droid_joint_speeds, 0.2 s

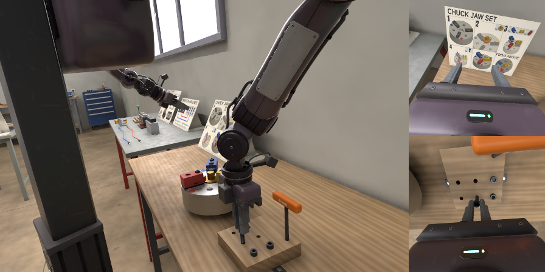R joints 54 67 -124 116 -27 -37 -41, 193 -271 864, 0 0 -100, -31 -95 0, 13. L joints 86 82 -131 106 11 -14 -95, 540 373 1060, 81 -15 -57, -18 -98 0, 70. Torso joints 935. Base. Camera -198 -628 1232, 63 73 -26, 74 -67 -10

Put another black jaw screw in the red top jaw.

[0.10, 0.18, 0.05, 0.22, -0.18, -0.05, 0.04, 1.00, 0.00, -0.01, 0.00, 0.00, 0.00, 0.00, 0.00, 0.36, 0.000, 0.000, 0.000, 0.00]
